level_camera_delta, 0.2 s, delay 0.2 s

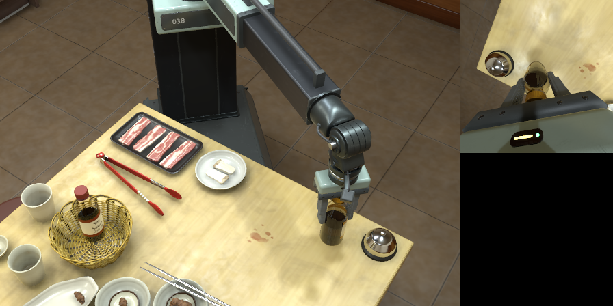R 225 1126 816, 0 100 0, -99 0 -17, 55. Camera 1220, -1 74 67, 100 2 0

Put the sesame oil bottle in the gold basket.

R500453500500500500490
